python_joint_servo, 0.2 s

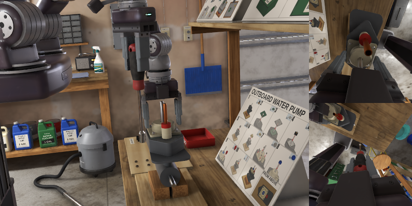R joints 23 -2 25 115 0 43 -58, 331 -306 432, -1 0 -100, 58 -82 -1, 32. L joints -39 46 25 77 0 32 -50, 410 -97 233, 0 0 -100, -100 0 0, 84. Torso joints 997. Base. Camera 267 -1110 533, 12 97 -23, 99 -14 -7
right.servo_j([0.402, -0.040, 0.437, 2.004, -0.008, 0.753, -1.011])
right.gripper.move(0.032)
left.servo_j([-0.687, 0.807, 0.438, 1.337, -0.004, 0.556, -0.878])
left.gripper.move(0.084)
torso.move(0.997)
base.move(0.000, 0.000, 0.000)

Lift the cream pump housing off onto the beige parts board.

right.servo_j([0.403, -0.041, 0.436, 2.004, -0.008, 0.755, -1.012])
right.gripper.move(0.023)
left.servo_j([-0.687, 0.814, 0.443, 1.335, -0.004, 0.544, -0.876])
